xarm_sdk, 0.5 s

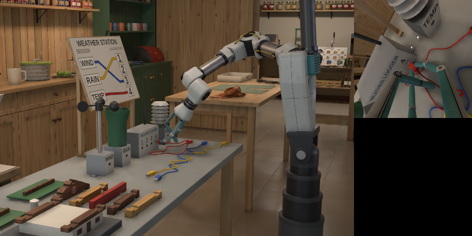R 657 -185 810, 61 0 -80, -79 -8 -60, 40, tips 0 53 154, 13 4 201, -12 3 201. Base. Camera -299 1773 1305, 41 -90 -18, -91 -41 1
arm.set_servo_cartesian([656.6, -184.8, 809.9, -142.8, -2.6, -86.5])
arm.set_gripper_position(194)
arm.move_thumb(0.0, 53.1, 154.4)
arm.move_index(12.5, 3.9, 201.1)
arm.move_middle(-12.4, 3.1, 201.0)
base.move(0.0, 0.0, 0.0)

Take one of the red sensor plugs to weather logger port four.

arm.set_servo_cartesian([669.3, -184.3, 811.9, -142.7, -2.6, -86.5])
arm.set_gripper_position(127)
arm.move_index(-0.9, 1.9, 197.2)
arm.move_middle(1.5, 1.3, 197.5)
base.move(0.0, 0.1, 0.0)
